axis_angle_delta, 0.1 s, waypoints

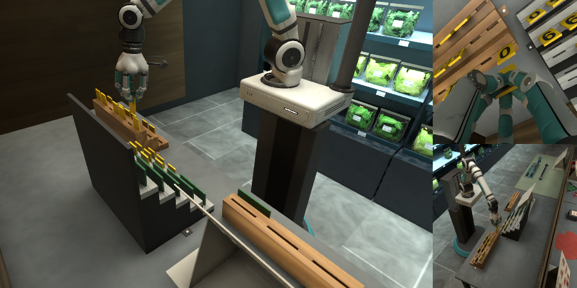R 528 -258 237, 11 -1 -99, 99 -1 11, 12, tips 0 -9 146, 10 -3 148, 8 14 147, -9 14 146, -11 -3 148. Base. Camera 925 573 627, -58 -61 -55, -74 68 3

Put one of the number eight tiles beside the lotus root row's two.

position: 3.5 4.1 -1.2; rotation: 0.38 -0.92 0.13 1.6; gripper: 0.0; thumb: 0.0 0.3 -0.1; index: -0.6 0.4 -0.4; middle: -0.2 -0.6 -0.3; ring: 0.2 -0.5 -0.2; little: 0.5 0.3 -0.3
base: 0.0 0.0 0.0
